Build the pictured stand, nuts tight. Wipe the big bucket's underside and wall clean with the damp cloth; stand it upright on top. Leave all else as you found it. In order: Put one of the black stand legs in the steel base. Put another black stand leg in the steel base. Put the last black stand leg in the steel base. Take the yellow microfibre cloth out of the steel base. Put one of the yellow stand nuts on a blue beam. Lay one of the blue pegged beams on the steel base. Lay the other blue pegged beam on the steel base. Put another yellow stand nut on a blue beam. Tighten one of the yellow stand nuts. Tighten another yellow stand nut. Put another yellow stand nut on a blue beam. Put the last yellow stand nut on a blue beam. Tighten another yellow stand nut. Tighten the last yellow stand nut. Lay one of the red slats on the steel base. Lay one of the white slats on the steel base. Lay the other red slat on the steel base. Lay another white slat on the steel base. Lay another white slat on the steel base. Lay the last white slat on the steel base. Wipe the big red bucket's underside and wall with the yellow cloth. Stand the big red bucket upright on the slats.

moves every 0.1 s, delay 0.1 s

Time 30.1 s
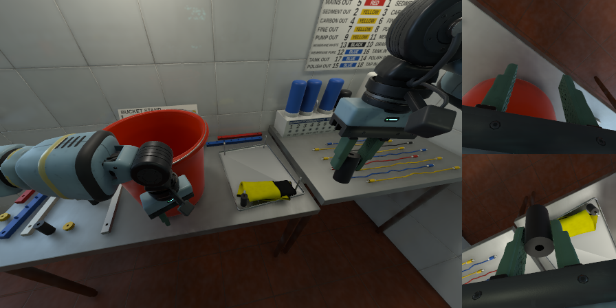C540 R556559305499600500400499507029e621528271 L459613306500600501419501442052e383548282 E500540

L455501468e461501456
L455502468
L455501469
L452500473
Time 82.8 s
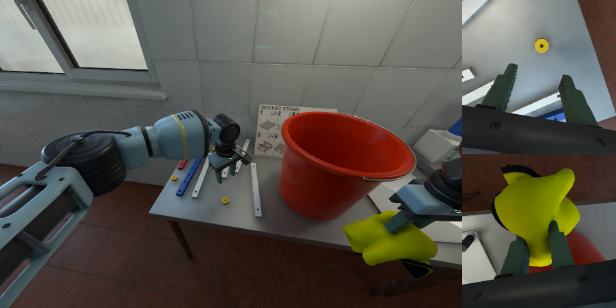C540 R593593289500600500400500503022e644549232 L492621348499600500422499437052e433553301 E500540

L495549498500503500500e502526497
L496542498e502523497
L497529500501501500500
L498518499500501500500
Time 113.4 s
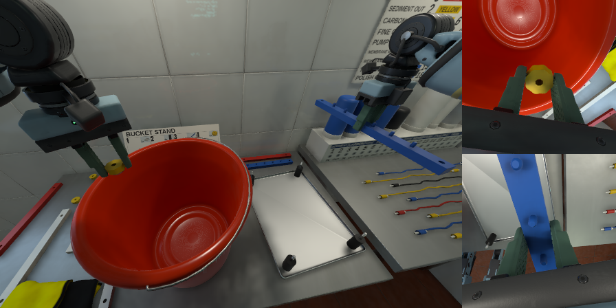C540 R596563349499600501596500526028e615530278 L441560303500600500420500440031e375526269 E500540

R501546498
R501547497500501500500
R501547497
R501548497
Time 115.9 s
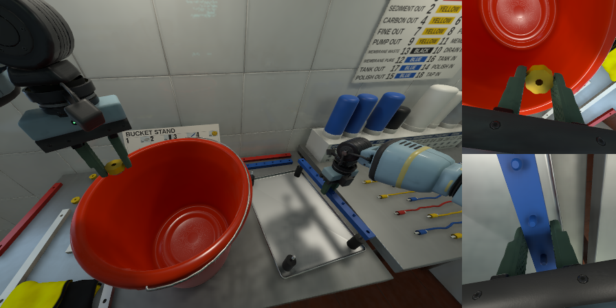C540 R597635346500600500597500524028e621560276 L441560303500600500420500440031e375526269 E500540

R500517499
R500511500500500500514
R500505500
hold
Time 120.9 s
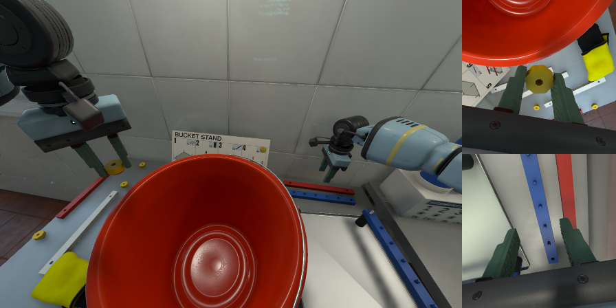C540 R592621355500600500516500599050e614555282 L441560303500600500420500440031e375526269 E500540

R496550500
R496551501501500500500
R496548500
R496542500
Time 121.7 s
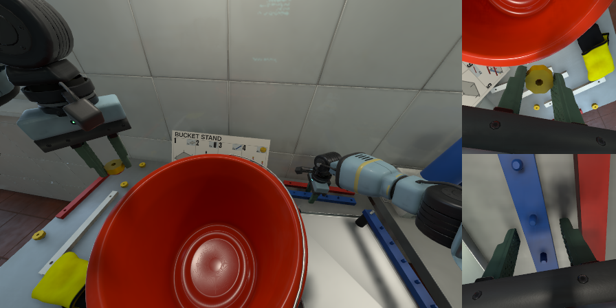C540 R589657355500600500516500599049e605573285 L441560303500600500420500440031e375526269 E500540

hold
R500502500500500500470
hold
hold
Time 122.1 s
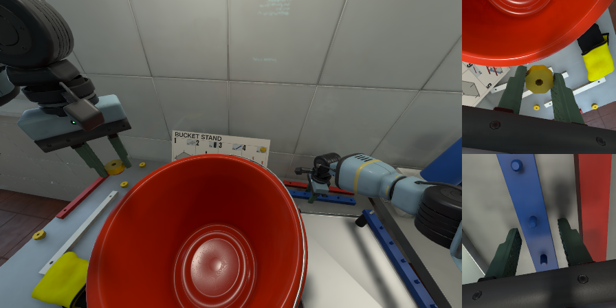C540 R589658355500600501516499599039e605573285 L441560303500600500420500440031e375526270 E500540

hold
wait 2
R501499500
R501484500500502500490
R501466501500505500500
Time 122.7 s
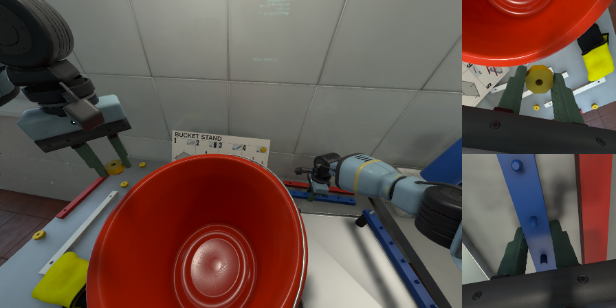C540 R589657355500600501516499599028e605573285 L441560303500600500420500440031e375526269 E500540

R500456501500510500500
R499456499500515500500
R499459497500517500500e512477496
R499464495499517500500
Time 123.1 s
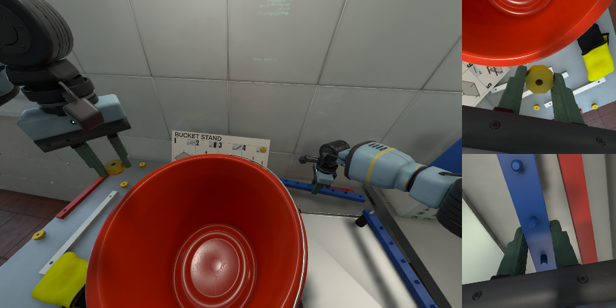C540 R589641355500600501531499595028e611565284 L441560303500600500420500440031e375526269 E500540

R497470489499517500500
R494477483500517500500
R493482477500517500500
R491487472500517501500
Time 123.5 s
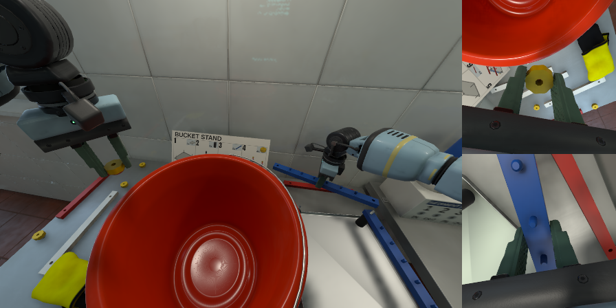C540 R588628350500600501555499584028e616557280 L441560303500600500420500440031e375526269 E500540

R490491468500517500500
R489495466499517500500
R488498465499517500500
R487499466500517500500
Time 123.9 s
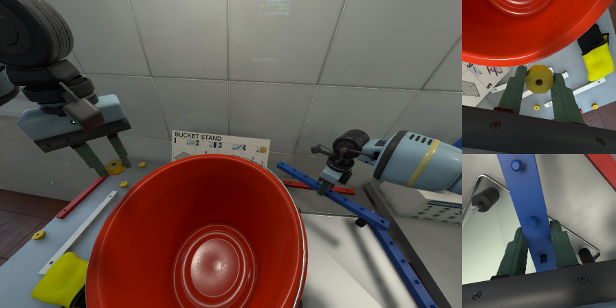C540 R584623337500600501575499566028e624555272 L441560303500600500420500440031e375526269 E500540

R486500470500517501500e509497489
R484500476499517501500
R482499484499517500500
R480499491500518500500
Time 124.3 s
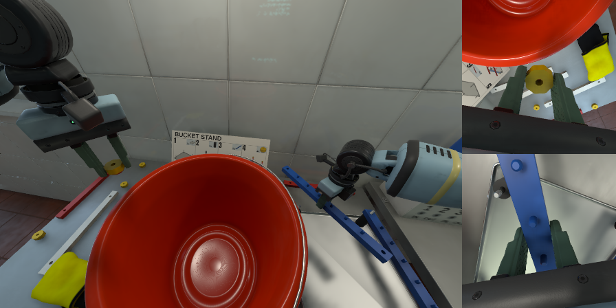C540 R577623324500600501590500544028e628554267 L441560303500600500420500440031e375526269 E500540

R478500500500517500500
R477500507500516500500
R479499512500514500500
R483499512500510500500
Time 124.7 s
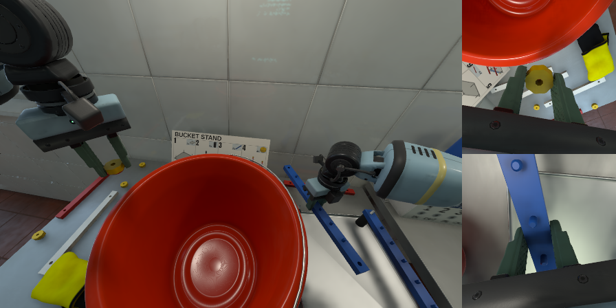C540 R568623323500600500598500519028e625555272 L441560303500600500420500440031e375526269 E500540

R491500508500506500500
hold
R500499500
hold
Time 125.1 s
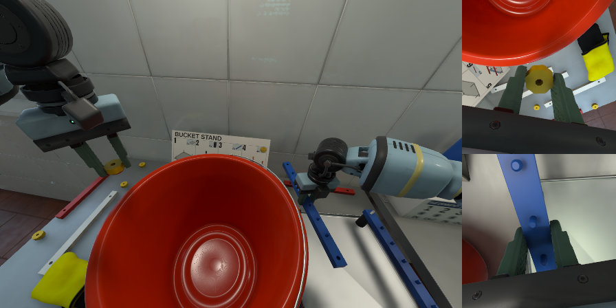C540 R563623326500600500600500509028e621556276 L441560303500600500420500440031e375526269 E500540

B499500499
B491501494
B477502486
B463503477
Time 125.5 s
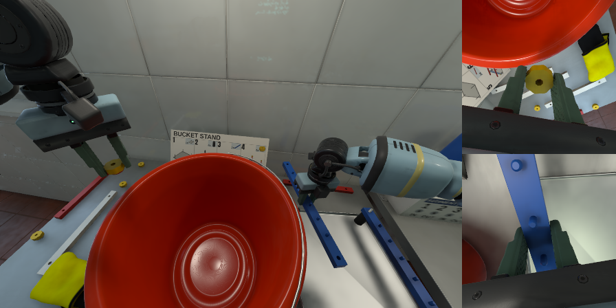C540 R563623326500600500600500509028e620555276 L441560302500600499420499440031e375526268 E500540

B452505470
B446506465
B446506465
B451505469
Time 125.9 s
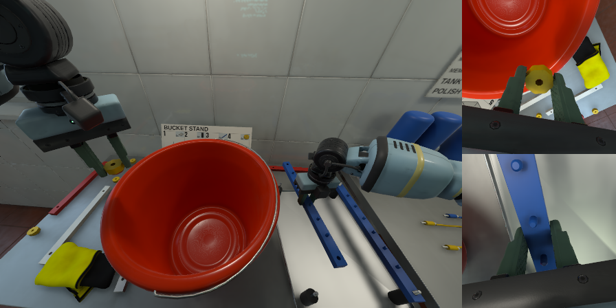C540 R563623326500600501600500509028e620556281 L441560303500600500420500440031e374526271 E500540

B462503476
B476502484
hold
hold
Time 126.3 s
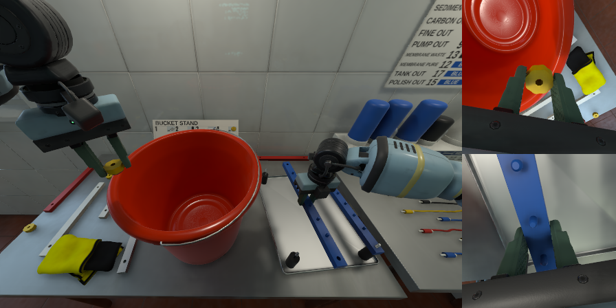C540 R563623327500600501600500509028e621556278 L441560303500600500420500440031e375526271 E500540

hold
hold
hold
hold
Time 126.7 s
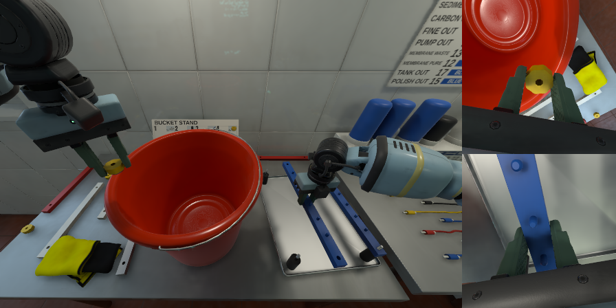C540 R563623326500600500600500509028e621556275 L441560303500600499420499440031e375526269 E500540

hold
hold
hold
hold
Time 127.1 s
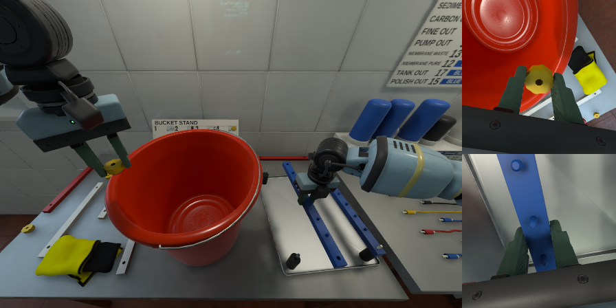C540 R563623326500600500600500509028e621556276 L441560303500600500420500440031e375526269 E500540

R488503504
R475507508
R467509510
R467508511
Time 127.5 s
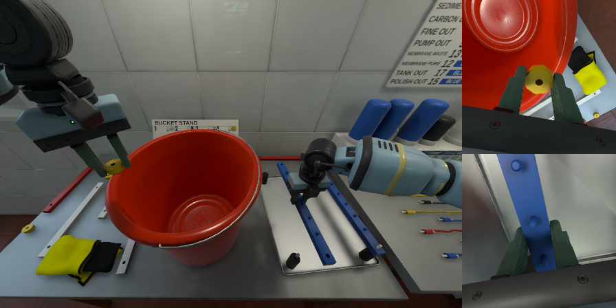C540 R558625328500600500600500509028e617557280 L441560303500600500420500440031e375526269 E500540

R471507510
R478505507
R488503503
R497500501
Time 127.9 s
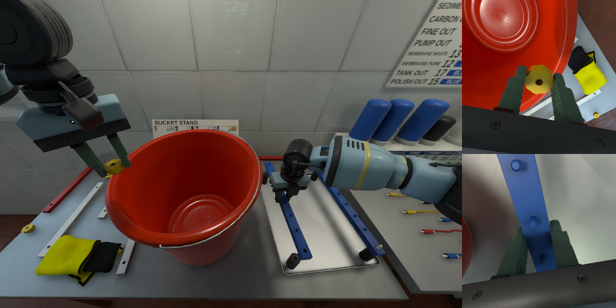C540 R545628332500600500600500509028e607560287 L441560303500600500420500440031e375526269 E500540

hold
R500499500500501500500
R500499500
R500499500500500500500
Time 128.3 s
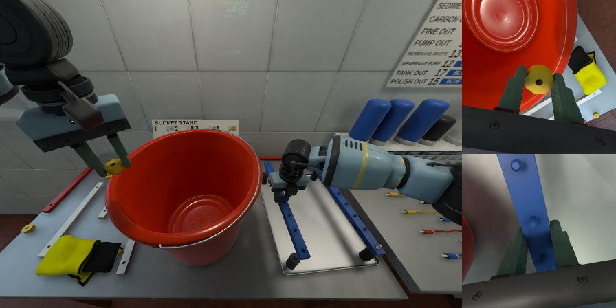C540 R545628332500600500600500508028e606560288 L441560303500600500420500440031e375526269 E500540

R500500500
R499505501
R499511502
R499514502
R499513500
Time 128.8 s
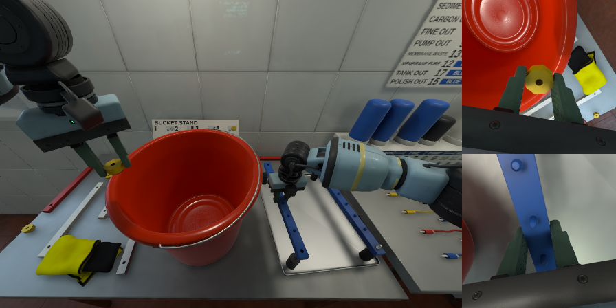C540 R544631333500600500600500508028e605561288 L441560303500600500420500440031e375526269 E500540

R500507499
hold
hold
R500509500
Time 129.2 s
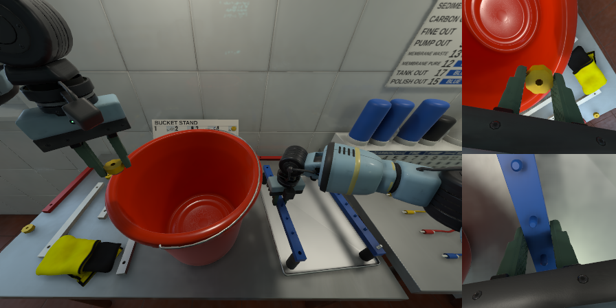C540 R544635333500600500600500508028e605563288 L441560303500600500420500440031e375526269 E500540

R500517500
R500517500e497506501
R500513500499500500514e497503501
R500507501
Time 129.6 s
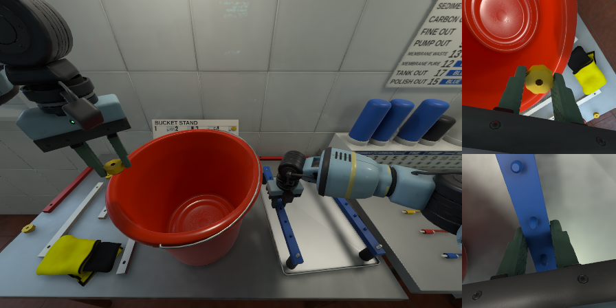C540 R544640333500600500600500508028e604565288 L441560303500600500420500440031e375526269 E500540

R500502500
hold
R500497500
R500482500
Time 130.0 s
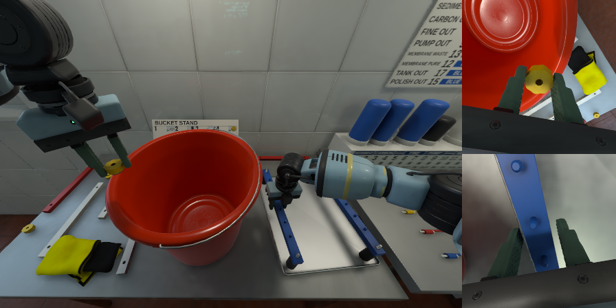C540 R544642333500600500600500508042e603566288 L441560303500600500420500440031e375526269 E500540

R500466500500500500510
R500455501
R501451500
R501450500
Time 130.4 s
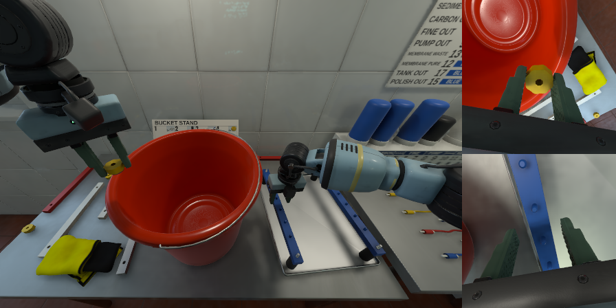C540 R544629333500600500600500508052e605560288 L441560303500600500420500440031e375526269 E500540

R500451500e502474500
R500450500
R500450500
R500450500
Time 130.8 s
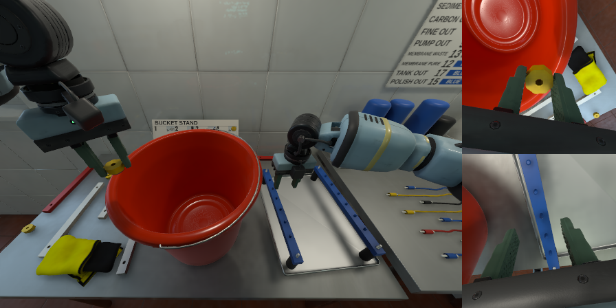C540 R544606333500600500600500508052e607549287 L441560303500600500420500440031e375526269 E500540

R500450501
R500450501
R500451500
R500451500
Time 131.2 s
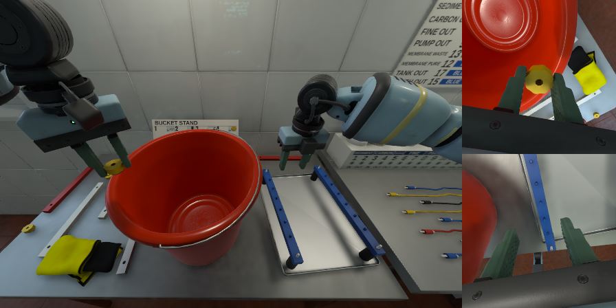C540 R544584333499600500600501508052e606540287 L441560303500600500420500440031e375526269 E500540

R501453500e492474499
R501459500e494475497
R500469500e494475496 Le500500500
R500483500e495482497
